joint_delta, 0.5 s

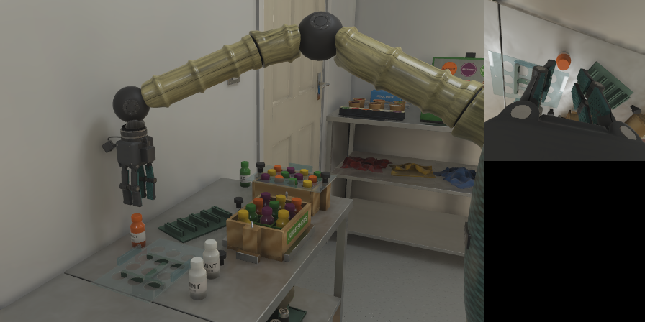R joints 117 14 42 66 -46 -69 39, 939 -112 962, -1 1 -100, -14 -99 -1, 41. Torso joints 586. Base. Camera 316 845 1399, 33 -90 -30, -94 -34 -1

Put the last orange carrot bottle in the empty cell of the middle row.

R480488495478500512494500 B500500500
